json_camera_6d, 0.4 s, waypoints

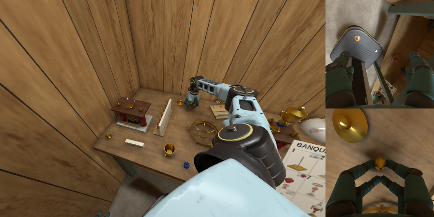R 214 -12 837, -1 71 71, 98 -13 13, 18, tips 18 -16 130, 19 18 131, -19 7 128, -19 -5 127. L -254 511 430, 21 42 88, 4 -91 42, 112, tips 19 66 131, 19 -66 131, -19 -66 131, -19 66 131. Base. Head -42 45. Camera 1375, 0 -71 -71
{"right": {"position": [0.214, -0.012, 0.837], "rotation": [-0.184, -0.695, 0.695, 0.983, -0.127, 0.134], "gripper": 0.018, "thumb": [0.018, -0.016, 0.130], "index": [0.019, 0.018, 0.131], "middle": [-0.019, 0.007, 0.128], "ring": [-0.019, -0.005, 0.127]}, "left": {"position": [-0.254, 0.511, 0.430], "rotation": [-0.978, 0.054, 0.202, 0.037, -0.907, 0.419], "gripper": 0.112, "thumb": [0.019, 0.066, 0.131], "index": [0.019, -0.066, 0.131], "middle": [-0.019, -0.066, 0.131], "ring": [-0.019, 0.066, 0.131]}, "base": [0.000, 0.000, 0.000], "head": [-0.731, 0.784]}

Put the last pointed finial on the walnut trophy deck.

{"right": {"position": [0.204, -0.076, 0.773], "rotation": [0.298, -0.676, 0.674, 0.955, 0.215, -0.207], "gripper": 0.003, "thumb": [0.018, -0.003, 0.125], "index": [0.019, -0.002, 0.123], "middle": [-0.019, -0.001, 0.123], "ring": [-0.019, 0.004, 0.123]}, "left": {"position": [-0.254, 0.511, 0.430], "rotation": [-0.978, 0.054, 0.202, 0.037, -0.907, 0.419], "gripper": 0.112, "thumb": [0.019, 0.066, 0.131], "index": [0.019, -0.066, 0.131], "middle": [-0.019, -0.066, 0.131], "ring": [-0.019, 0.066, 0.131]}, "base": [0.000, 0.000, -0.001], "head": [-0.732, 0.783]}
